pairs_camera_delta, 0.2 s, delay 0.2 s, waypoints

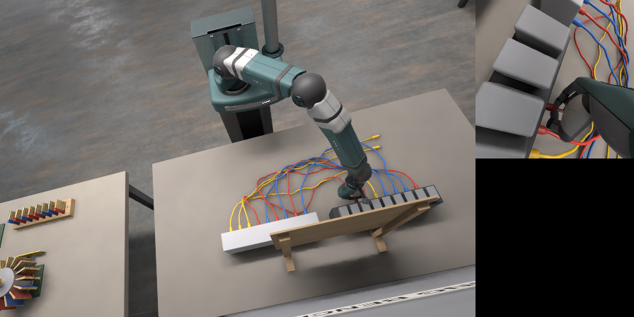R 491 164 1109, 73 40 55, -65 19 73, 0, tips 16 39 105, 19 54 108, 6 45 62. Base. Camera 2004, -18 -42 -89

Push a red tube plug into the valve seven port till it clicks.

position x=+0 y=+0 z=-2 rotation rx=-0.1 ry=+0.1 rz=-0.5 grip=+1 thumb thumb_x=+4 thumb_y=+17 thumb_z=-11 index index_x=+4 index_y=-19 index_z=-13 middle middle_x=+0 middle_y=+0 middle_z=+0 | base forward=+1 left=+0 turn_left=-0.2
